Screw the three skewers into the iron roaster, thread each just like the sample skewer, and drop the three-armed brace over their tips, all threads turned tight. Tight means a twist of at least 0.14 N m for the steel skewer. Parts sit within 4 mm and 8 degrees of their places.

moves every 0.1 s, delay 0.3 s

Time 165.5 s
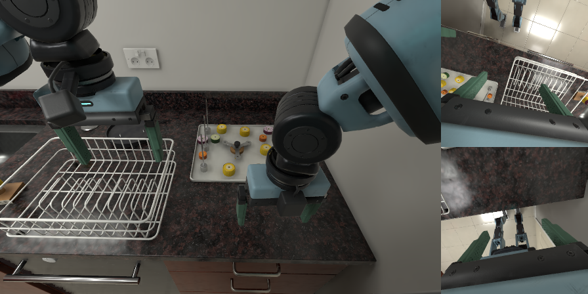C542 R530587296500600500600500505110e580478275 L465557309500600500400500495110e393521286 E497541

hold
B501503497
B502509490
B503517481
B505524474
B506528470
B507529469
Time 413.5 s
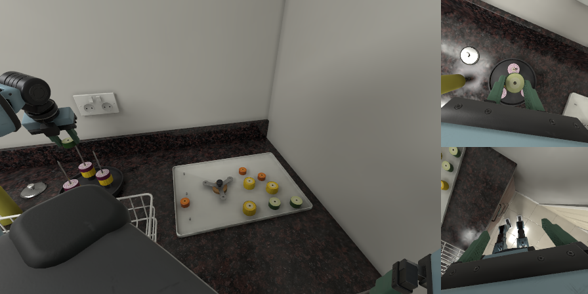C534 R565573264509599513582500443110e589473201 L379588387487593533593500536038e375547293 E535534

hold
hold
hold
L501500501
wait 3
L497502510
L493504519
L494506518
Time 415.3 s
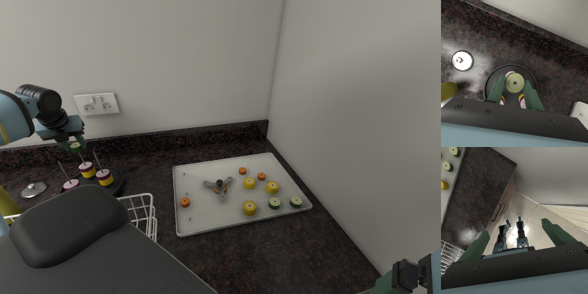C534 R565573264509599513582500443110e589473201 L377605395487593533593500536038e378548299 E535534

L500518500
L500509501
hold
L500502500500500500500
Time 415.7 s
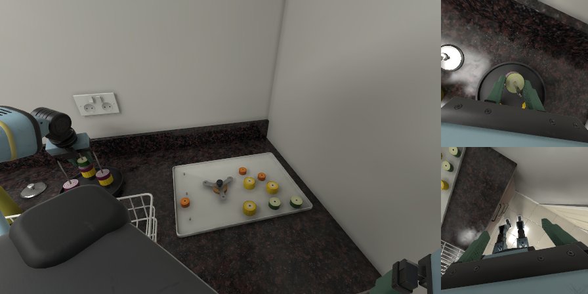C534 R565573264509599513582500443110e589473201 L377616395487593534593500536038e379548300 E535534

hold
hold
hold
R499494499501500499500e504501495 L500500500
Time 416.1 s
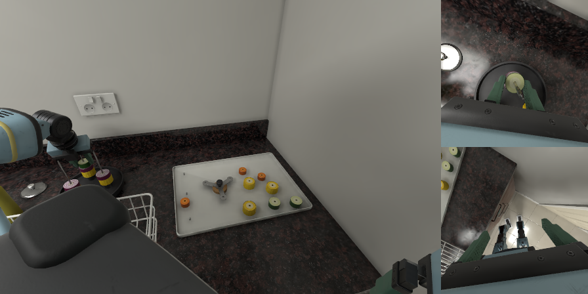C534 R565573264509599513582500443110e589473201 L377616395487593534593500536038e378548300 E535534

hold
R499498500
hold
L500501501500500500516
hold
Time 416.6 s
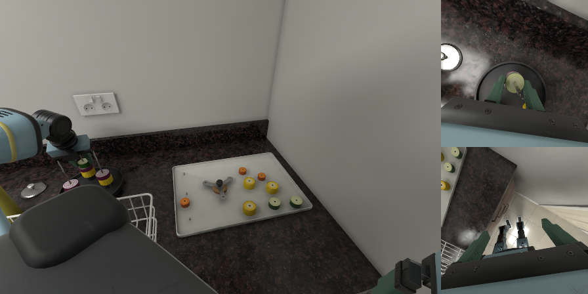C534 R565572263510599514582500443110e590474200 L377616395487593534593500536038e379548300 E535534

hold
hold
L500492500
L500479500
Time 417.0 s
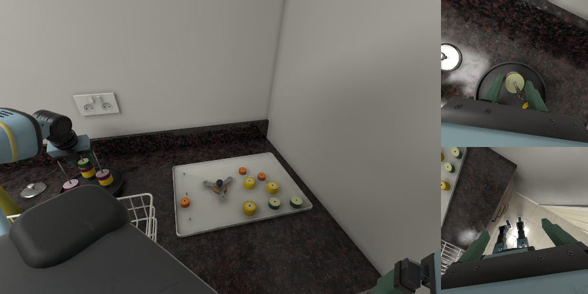C534 R565572264510599514582500443110e590474200 L377616395487593534593500536054e379548300 E535534

L500467499
L500455499
L501448500
L503448500
